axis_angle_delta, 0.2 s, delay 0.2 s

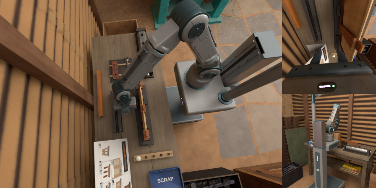R 518 167 265, 1 25 -97, -100 1 -1, 50. Base. Camera 457 318 1072, -4 -29 -96, -99 13 0

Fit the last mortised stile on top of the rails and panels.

position: 6.2 -5.1 -6.1; rotation: 0.99 -0.10 0.03 5.1
base: 0.0 0.0 0.0
